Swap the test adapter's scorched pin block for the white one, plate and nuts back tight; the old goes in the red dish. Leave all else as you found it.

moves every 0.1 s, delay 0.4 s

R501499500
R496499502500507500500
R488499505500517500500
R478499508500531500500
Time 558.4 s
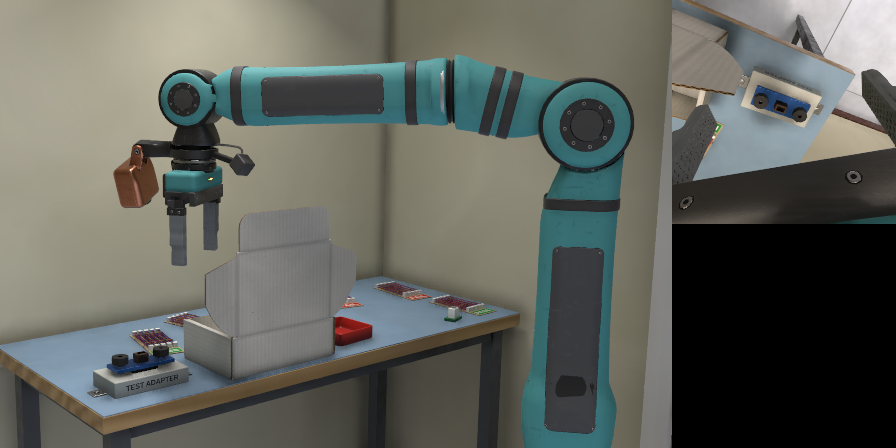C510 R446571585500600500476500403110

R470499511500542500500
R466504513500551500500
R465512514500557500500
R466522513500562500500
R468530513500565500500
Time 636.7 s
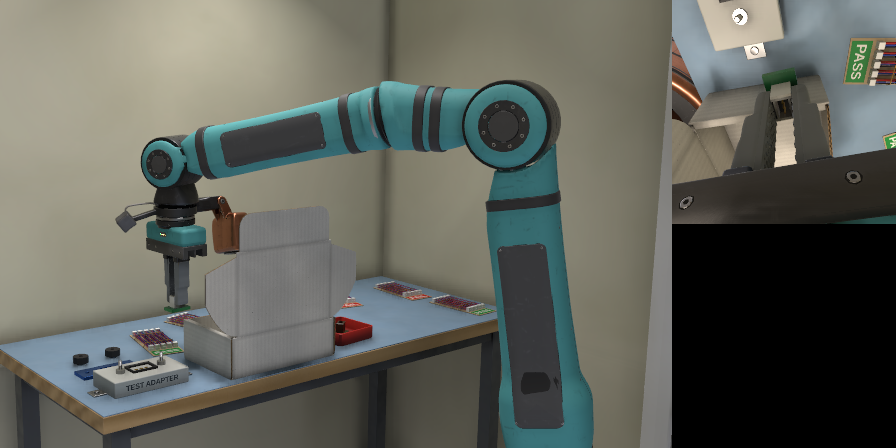C510 R430598614501600500433500574013

R497535491
R500523498
hold
hold
hold
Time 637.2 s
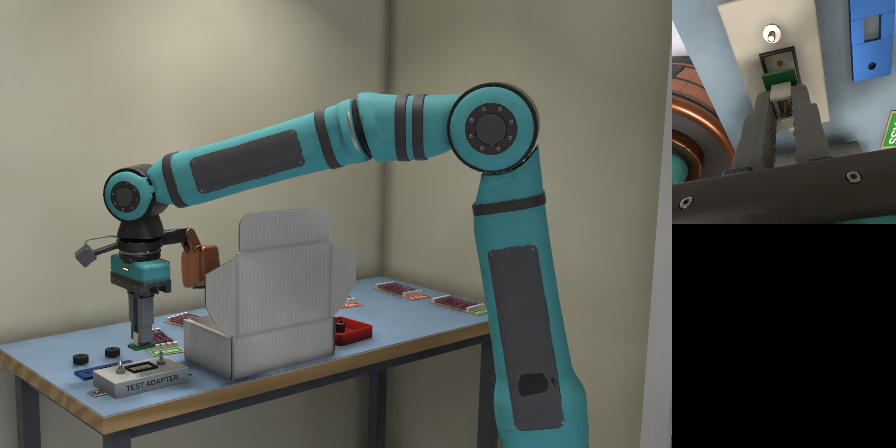C510 R422611599500600500435500576013

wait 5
R501501500
R501504500
R501506500
R501507500
hold
hold
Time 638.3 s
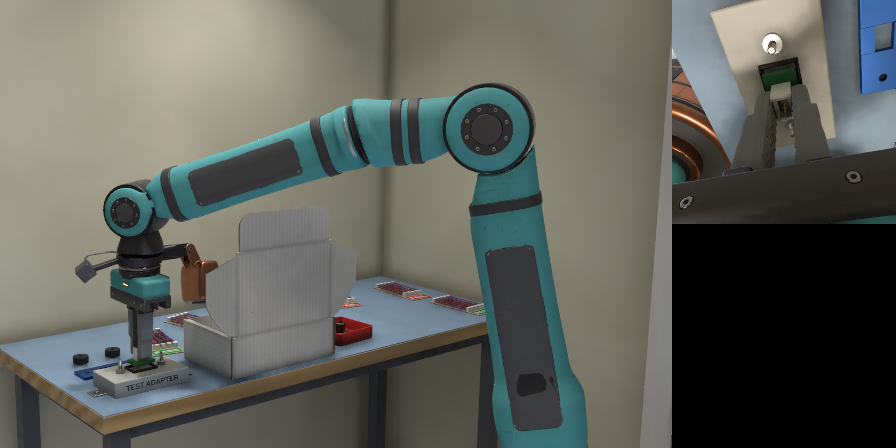C510 R422614599500600500435500576013

hold
R501500500500500500512
hold
hold
hold
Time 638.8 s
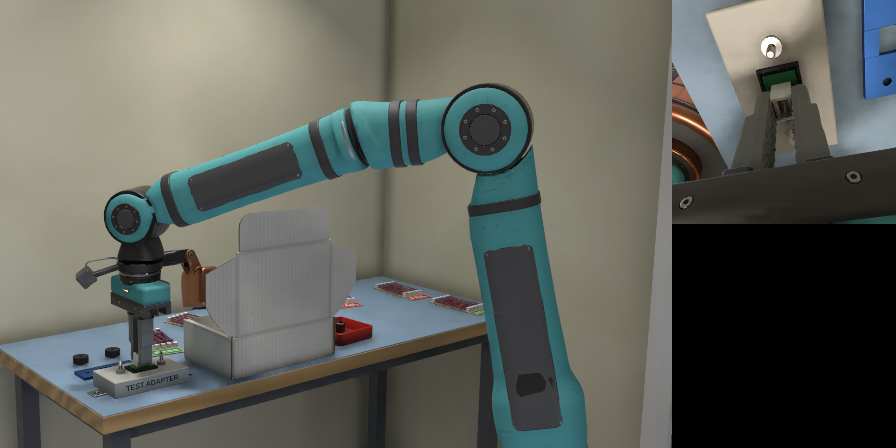C510 R422616599500600500435500576013

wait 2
R500488500
R500477500
R497470503
R492472507
R483482515
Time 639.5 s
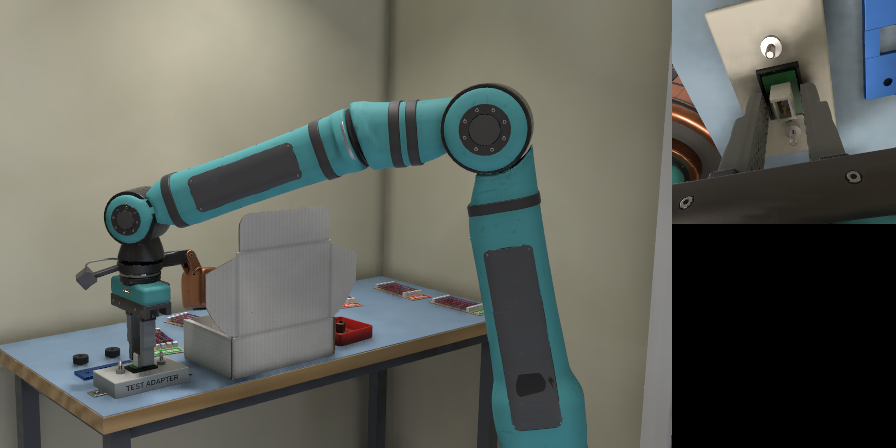C510 R422616599500600500435500576025

R477491520
R476500521
R479506519500501500522
R480517518
R480526518
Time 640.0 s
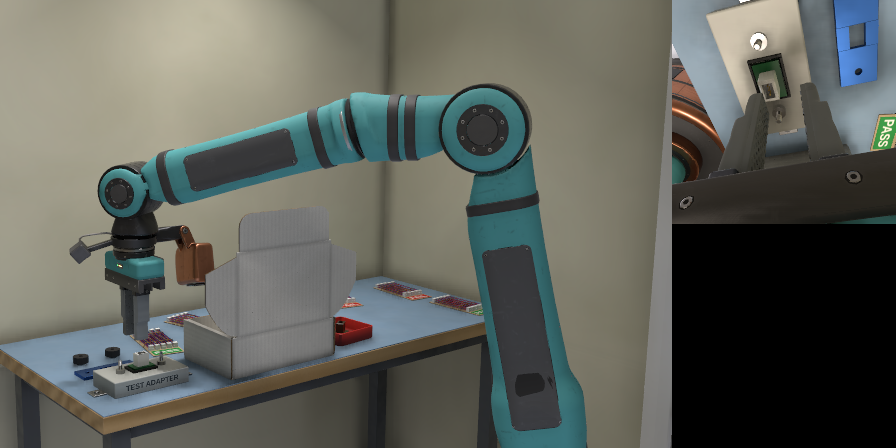C510 R417607603500600500435500576025

R481530517
R484526514
R491516509
hold
R500501501
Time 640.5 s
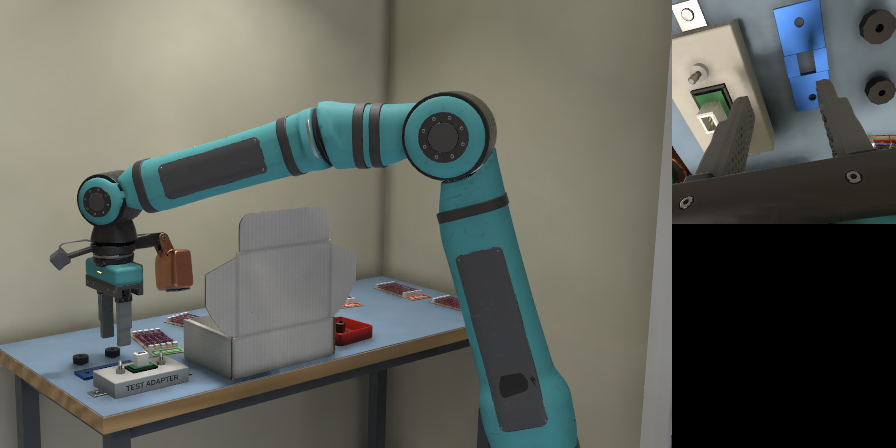C510 R408615611500600500436500577047

hold
hold
R501507499
R501514499
R501518499
R500515499
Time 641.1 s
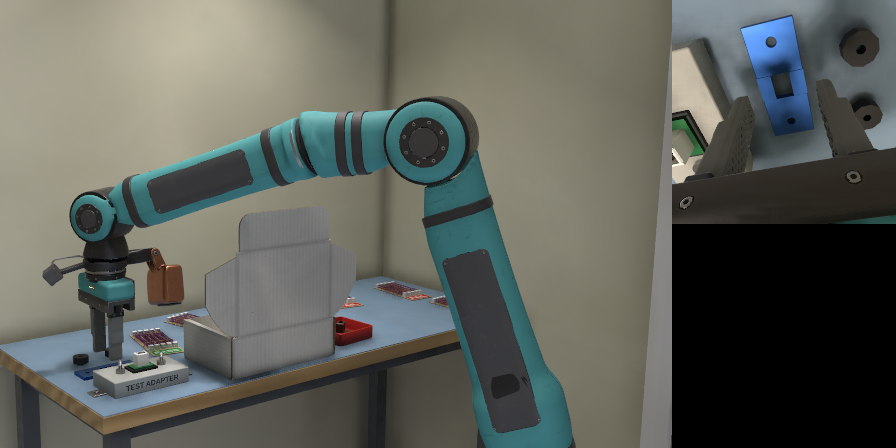C510 R405619614500600500436500577047

hold
hold
R501499500
hold
R501499500
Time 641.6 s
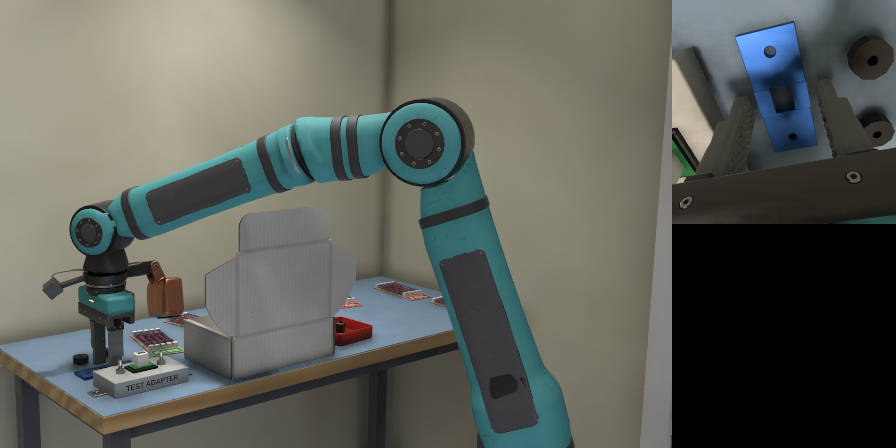C510 R405625614500600500436500577047

R501499500500500500484
hold
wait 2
R501497499
R501487499
R503475498
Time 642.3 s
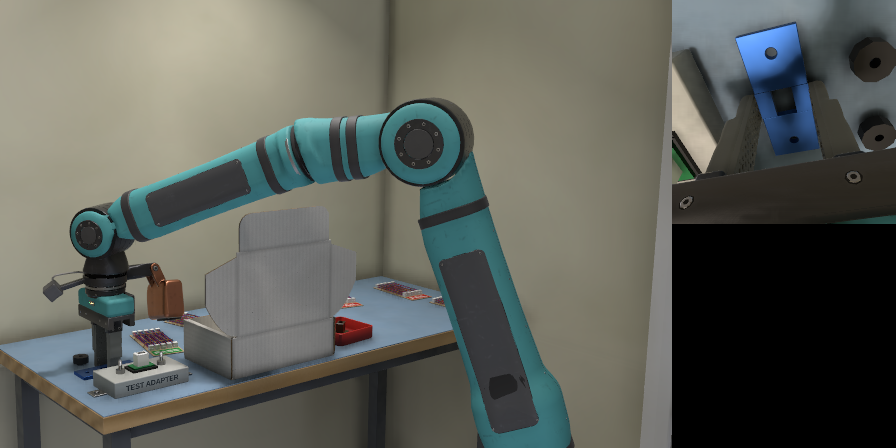C510 R405625614500600500436500577037

R509463493
R515457487
R520457482
R522463480
R523476480
R523488480
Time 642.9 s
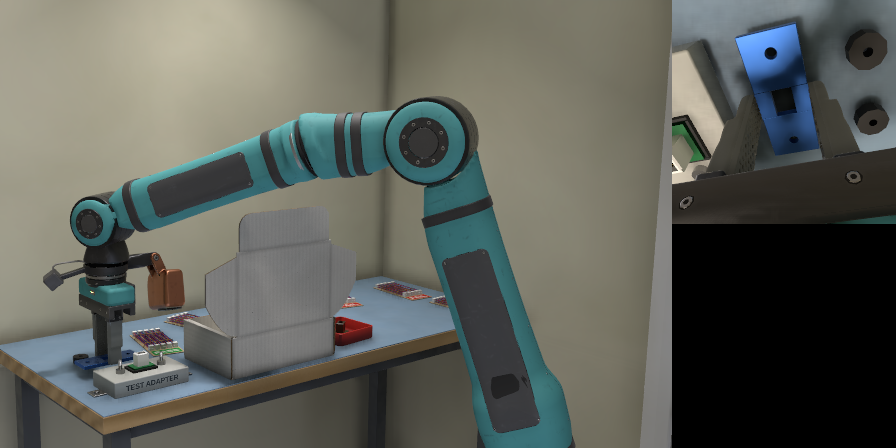C510 R407617613500600500436500577037

R525497479
R525503479
R520510484
R512516490
R505515496
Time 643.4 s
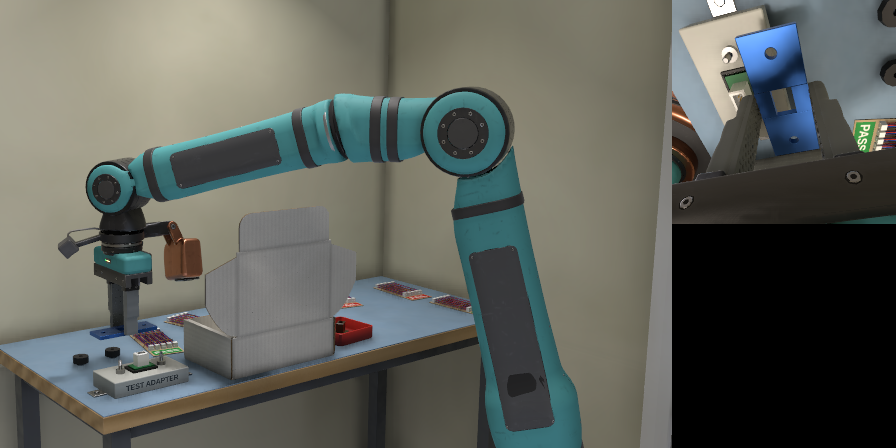C510 R415606605500600500436500577037

hold
hold
hold
hold
R501502500
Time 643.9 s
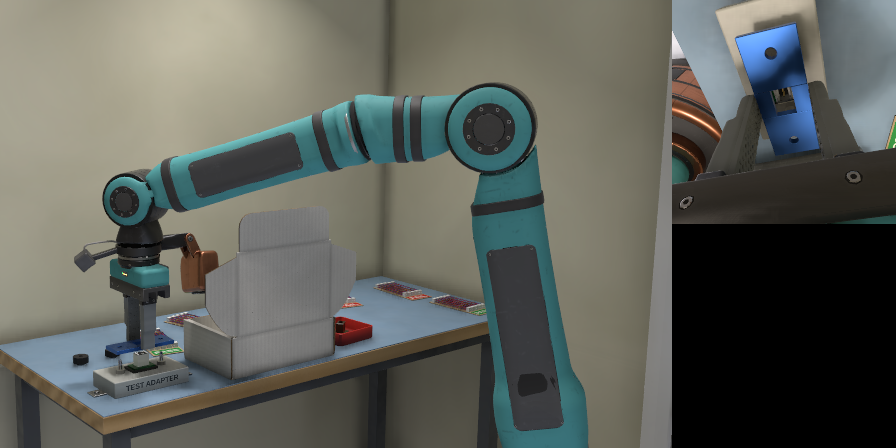C510 R422611599500600500436500577037

R501505500
R501508500
R501508500
hold
hold
hold
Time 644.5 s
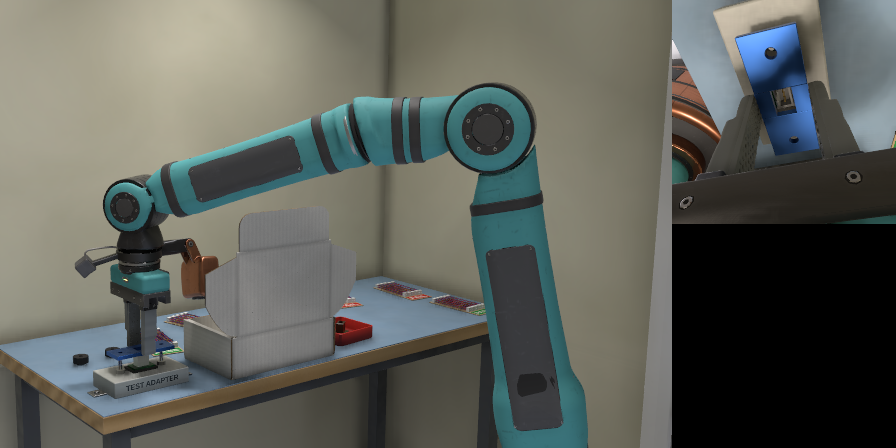C510 R422613599500600500436500577037

hold
R500502499
R500505499
R500507500
R501507500
hold
R501502500500500500511
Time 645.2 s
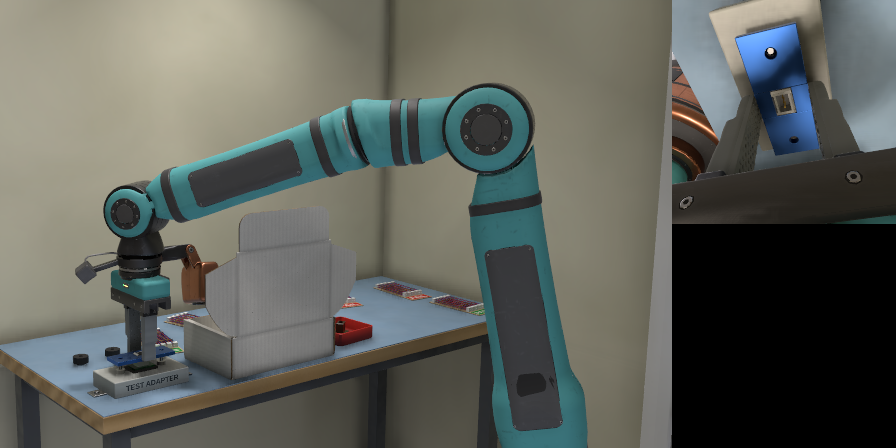C510 R422615599500600500436500577037

hold
hold
hold
hold
hold
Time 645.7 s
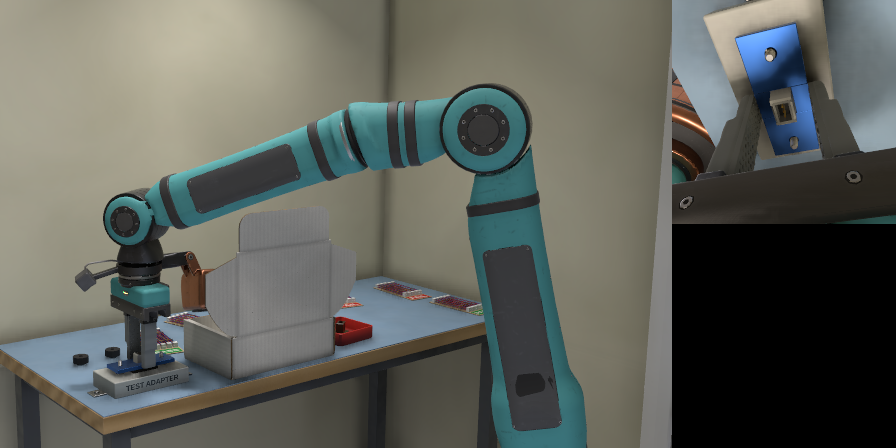C510 R422617599500600500436500577043

R501487499
R501475500500499500500
R498465502500495500500
R493466506500488500500
R484478512500474500500
R475492519500460501500
R467506526500448500500
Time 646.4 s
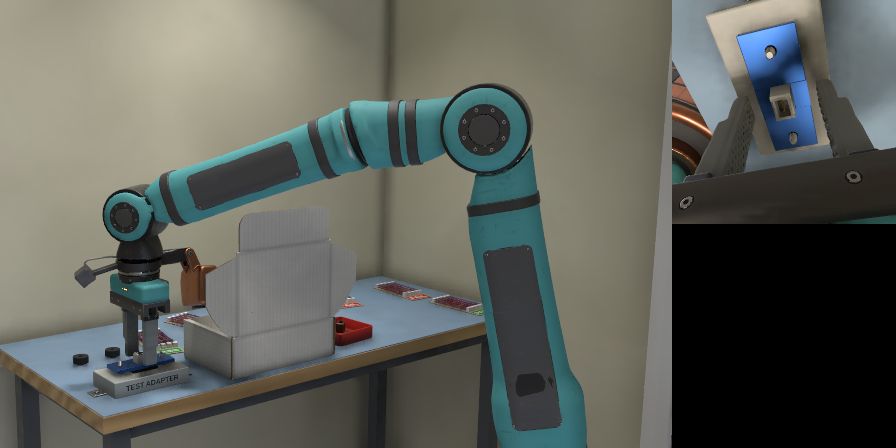C510 R422614599500600500436500577048

R462514530500440500486
R460517532500436500500
R460518532500436501500
R462516530500439501500
R466515527500445501500
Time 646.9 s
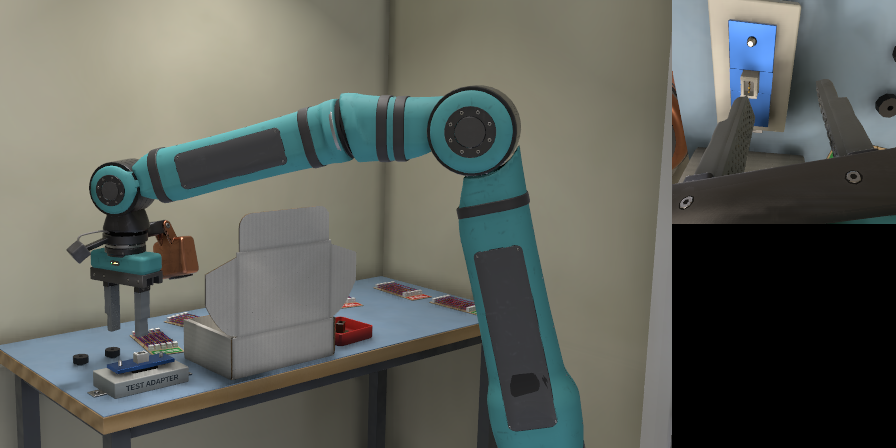C510 R413607606500600500407500536048

R473511521500456501500
R480508515500468501500
R489504509500481501500
hold
hold
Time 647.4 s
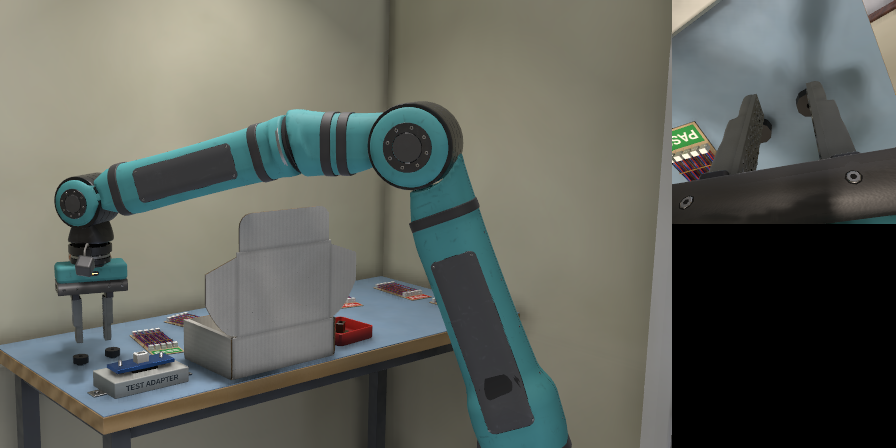C510 R396615619501600500414500449034

hold
hold
R501507499
R500515499500499500500
R500520499
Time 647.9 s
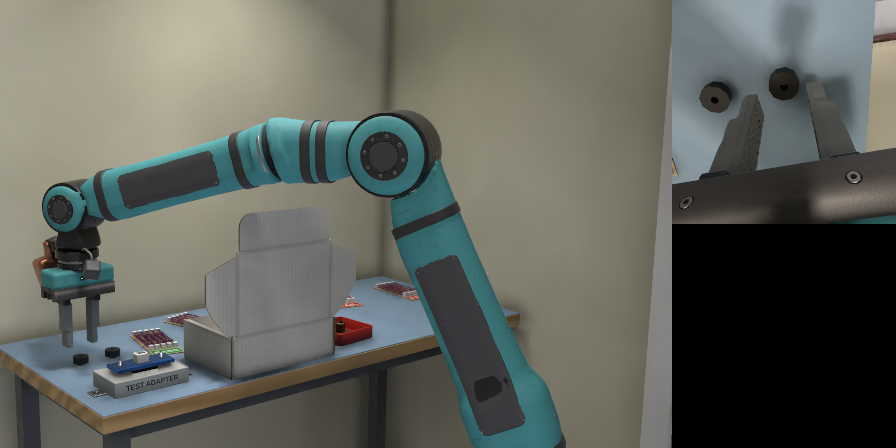C510 R392617622500600500428500430034

R500517500
R501509500
hold
hold
hold
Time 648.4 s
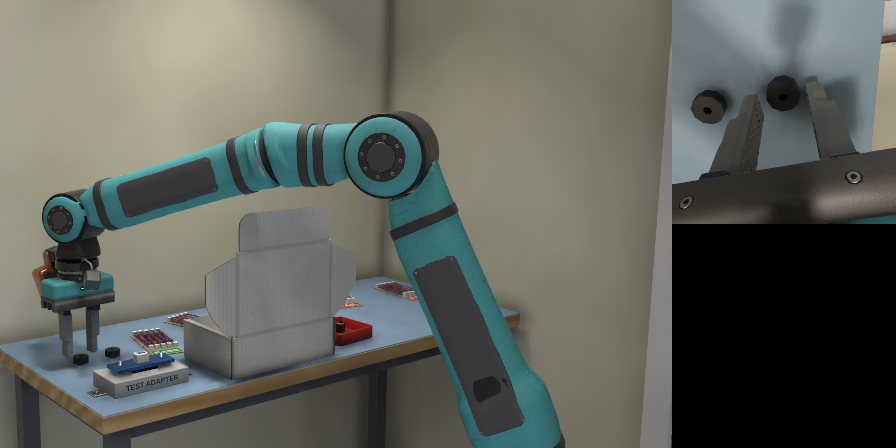C510 R391623622500600499429500430034

R501499499501500500466
hold
hold
hold
R501492499500499500500
R501481499500496500500
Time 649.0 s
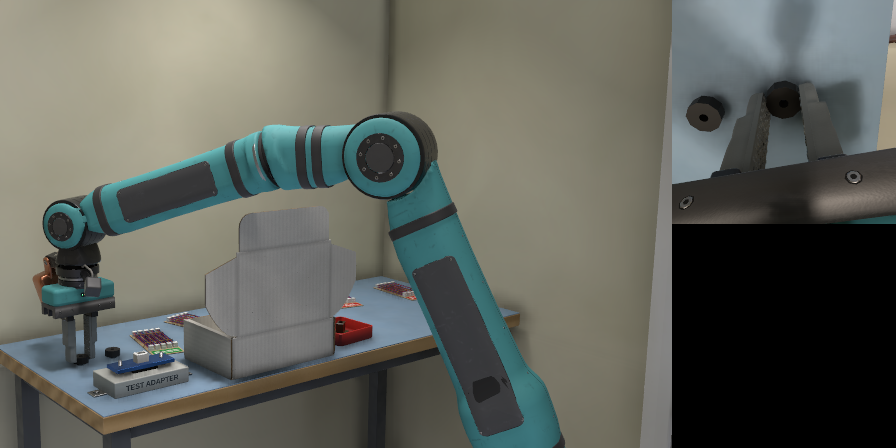C510 R392624622500600500429500430023

R504471496500485500500
R509468491500468500500
R512472485500451500500
R514479482499441500500
R515486481499436500500
R516490481499435500500
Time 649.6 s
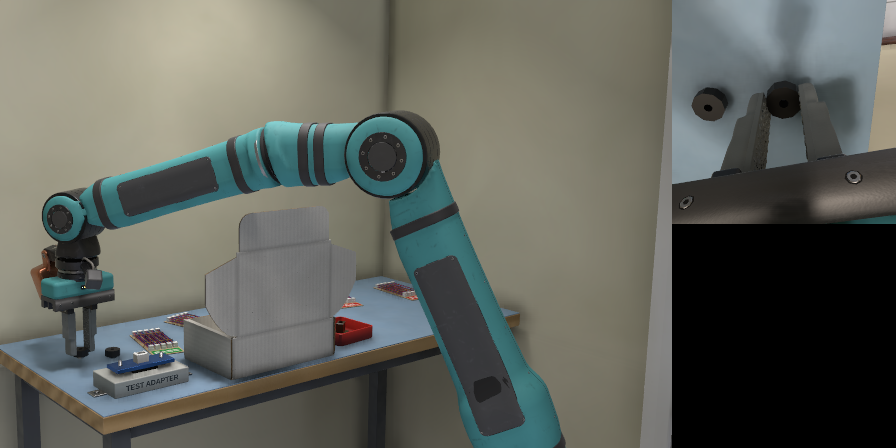C510 R392618622500600500436500423023

R517491481500434500500
R516490481500434500500
R516491481500434500500
R516491480499434500500
R516491480499434500500
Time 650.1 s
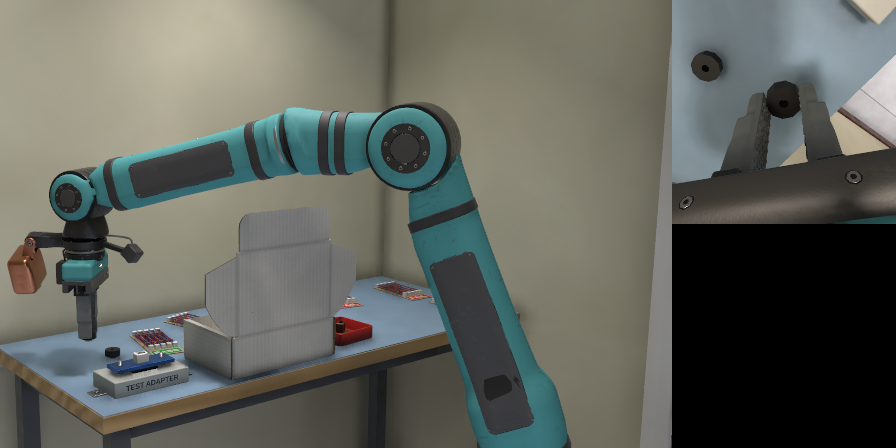C510 R398611614500600500519500402023

R516491481500434500500
R516491481500434500500
R516491481500434500500
R516491481500433499500
R516492481500433499500
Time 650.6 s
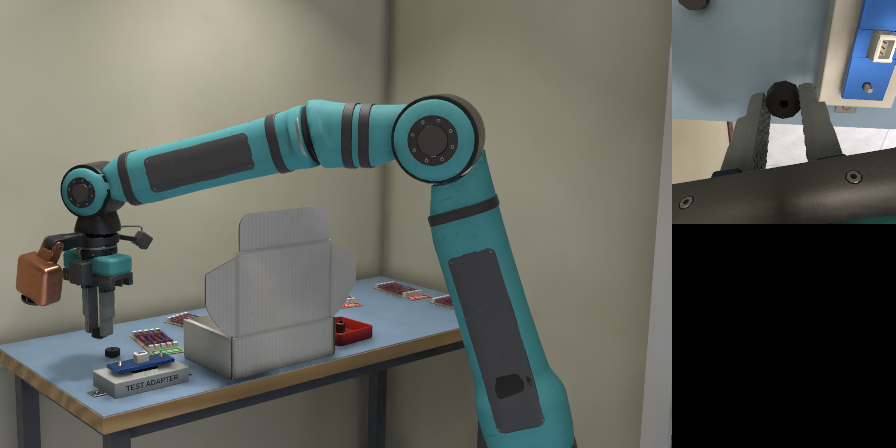C510 R405607606500600500593500462023

R515496481500435499500
R515503482500439500500
R512511485500451500500
R509519491500467500500
R505519496500484500500
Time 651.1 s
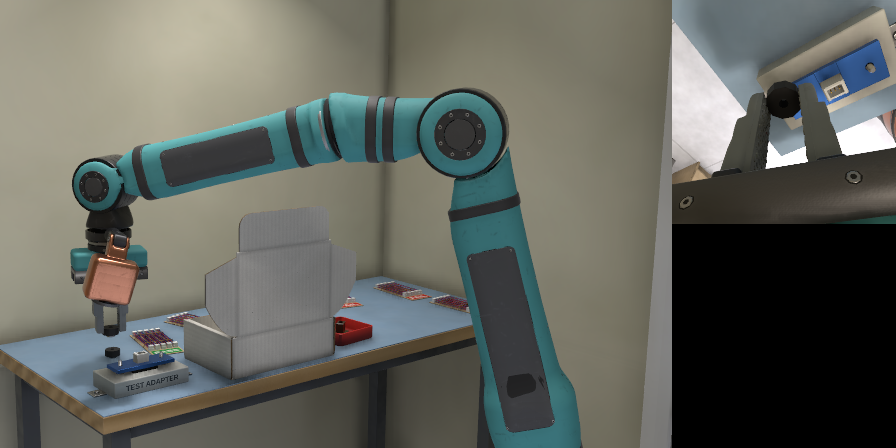C510 R412604598500600500582500557023

R502513499500494500500
hold
hold
hold
R501501500
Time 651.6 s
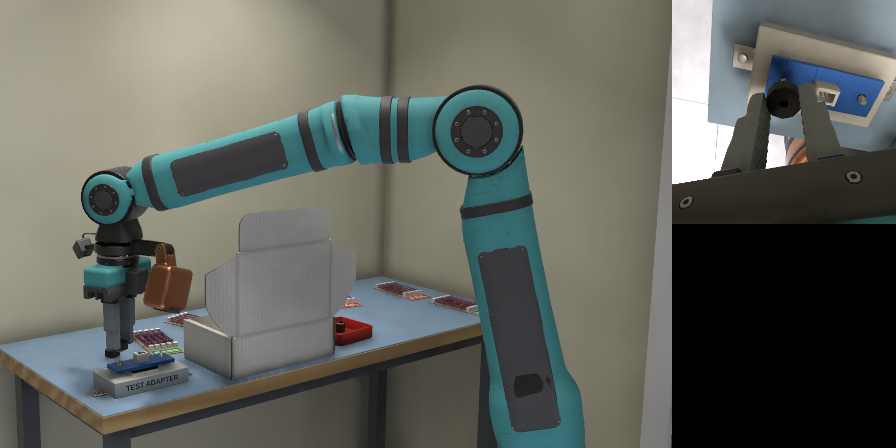C510 R416610593500600500538500592023

R501504500
R501507500
R501507500
R501505500
hold
hold
